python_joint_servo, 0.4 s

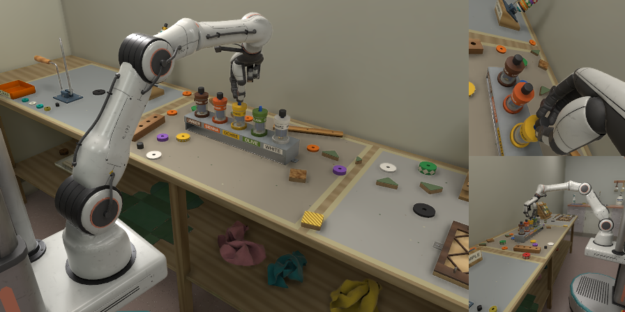R joints -4 29 67 11 72 -78, 743 161 990, 0 0 -100, 61 79 0, 11, tips 21 50 176, 34 83 177, 7 82 177, -14 61 80, -31 60 72. Torso joints 375. Base. Camera -250 -747 1518, 63 59 -50, 69 -73 1
arm.servo_j([-0.070, 0.505, 1.170, 0.187, 1.255, -1.361])
arm.gripper.move(0.011)
arm.move_thumb(0.021, 0.050, 0.176)
arm.move_index(0.034, 0.083, 0.177)
arm.move_middle(0.007, 0.082, 0.177)
arm.move_ring(-0.014, 0.061, 0.080)
arm.move_little(-0.031, 0.060, 0.072)
torso.move(0.375)
base.move(0.000, 0.000, 0.000)

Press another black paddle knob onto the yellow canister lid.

arm.servo_j([-0.071, 0.506, 1.195, 0.204, 1.228, -1.366])
arm.gripper.move(0.000)
arm.move_thumb(0.022, 0.058, 0.173)
arm.move_index(0.033, 0.078, 0.176)
arm.move_middle(0.007, 0.077, 0.175)
arm.move_ring(-0.014, 0.062, 0.079)
arm.move_little(-0.030, 0.059, 0.072)
